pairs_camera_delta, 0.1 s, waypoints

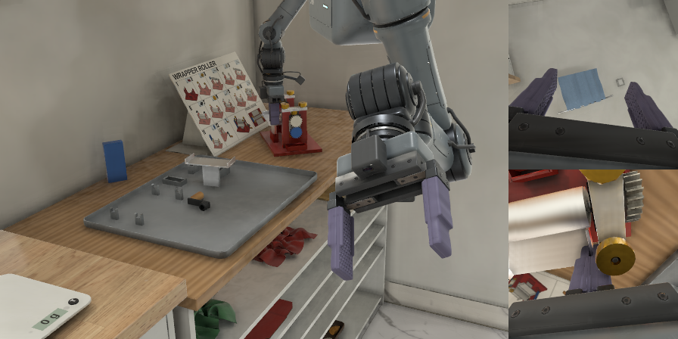R 65 -159 1959, 4 93 36, 18 35 -92, 3. L 132 82 591, -9 80 -59, 79 -30 -53, 94. Base. Camera 1499, -4 -93 -35

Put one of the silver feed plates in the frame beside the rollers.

R: position x=+0 y=+0 z=+0 rotation rx=-0.3 ry=-0.3 rz=-0.3 grip=-3 | L: position x=+0 y=+1 z=+0 rotation rx=+0.5 ry=+0.4 rz=-0.4 | base forward=+0 left=+0 turn_left=+0.0
